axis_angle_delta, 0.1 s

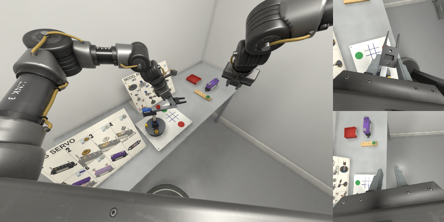R 578 -266 405, 43 -25 -87, -51 -86 0, 32. L 573 14 288, 11 -46 -88, -95 -31 4, 43. Base. Head 5 50. Camera 127 4 725, 64 6 -77, 9 -100 0

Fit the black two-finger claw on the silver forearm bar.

right position: 0.0 0.2 0.1; rotation: -0.02 0.99 0.15 0.1
left position: 0.0 0.1 -0.9; rotation: -0.89 -0.23 0.39 0.4; gripper: 3.3
base: 0.0 0.0 0.0
